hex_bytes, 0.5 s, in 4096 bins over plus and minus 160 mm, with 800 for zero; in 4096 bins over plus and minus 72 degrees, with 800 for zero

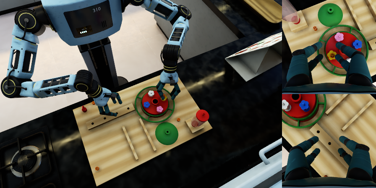R -121 786 329, 45 88 -15, -32 0 -95, 50, tips 19 -33 131, 19 33 131, -19 33 131, -19 -33 131. L 140 780 394, 1 85 -52, -100 0 -2, 32, tips 19 24 131, 19 -24 131, -19 -24 131, -19 25 131. Base. Camera 880, 1 89 46, 100 -1 0

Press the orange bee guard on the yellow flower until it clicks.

7FD7FB7FA8008008008C580080080080080080080080080080080080078578A8C0800800800B71800800800800800800800800800800800800800800800
